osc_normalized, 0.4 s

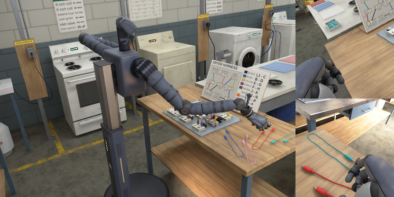R 599 -630 59, 41 17 -90, 36 -93 -2, 13, tips 17 27 106, 17 67 107, 6 43 74, -10 40 66, -22 39 59. L 320 431 271, -6 -34 -94, -99 17 0, 14, tips 17 -27 106, 17 -67 108, 6 -44 74, -10 -40 66, -22 -39 60. Base. Camera -617 -1501 865, 44 82 -38, 86 -50 -8

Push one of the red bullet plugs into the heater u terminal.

[0.041, 0.006, -0.151, 0.025, -0.084, -0.089, 0.72, 0.000, 0.000, 0.000, 0.000, 0.000, 0.000, 0.000, 0.000, 0.000, 0.000, 0.000, 0.000, 0.000, 0.000, 0.000, 0.000, 0.000, 0.000, 0.000, 0.000, 0.000, 0.70, 0.000, 0.000, 0.000, 0.000, 0.000, 0.000, 0.000, 0.000, 0.000, 0.000, 0.000, 0.000, 0.000, 0.000, 0.000, 0.000, 0.000, 0.000]
